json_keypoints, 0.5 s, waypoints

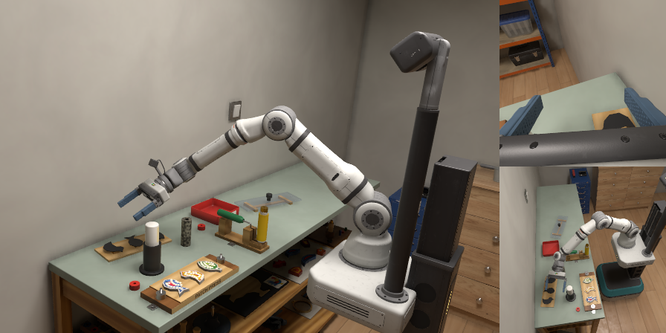R 712 402 978, 26 84 -48, 95 -30 0, 110. Base. Camera -323 1311 1564, 52 -80 -29, -82 -56 8
{"arm": {"points": [680.5, 301.2, 1035.6, 650.0, 421.2, 978.4, 773.8, 382.5, 978.4]}, "base": [0.0, 0.0, 0.000]}

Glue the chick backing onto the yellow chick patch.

{"arm": {"points": [756.6, 297.0, 924.5, 716.1, 411.3, 862.1, 842.5, 382.5, 862.0]}, "base": [0.2, 0.0, 0.000]}
